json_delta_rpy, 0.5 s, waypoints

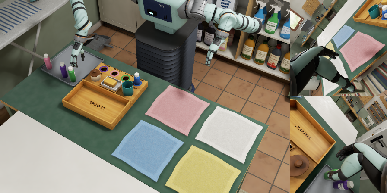R 641 -177 153, 0 0 -100, 100 1 0, 46, tips 13 10 104, 18 68 105, 3 68 106. L 342 444 236, 0 0 -100, -100 0 0, 81, tips 13 10 103, 18 -89 104, 3 -89 105. Base. Camera 1566 830 1333, -56 -36 -74, -52 85 -2

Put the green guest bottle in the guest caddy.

{"right": {"position": {"x": 22.2, "y": -54.7, "z": -26.5}, "rotation": {"roll": -0.1, "pitch": -0.1, "yaw": -0.1}, "thumb": {"thumb_x": 0.1, "thumb_y": 0.0, "thumb_z": 0.0}, "index": {"index_x": 0.0, "index_y": -0.7, "index_z": -0.1}, "middle": {"middle_x": 0.0, "middle_y": 0.1, "middle_z": 0.0}}, "left": {"position": {"x": -0.2, "y": -0.6, "z": 0.3}, "rotation": {"roll": 0.1, "pitch": 0.0, "yaw": 0.0}}, "base": {"forward": 0.1, "left": 0.0, "turn_left": 0.0}}
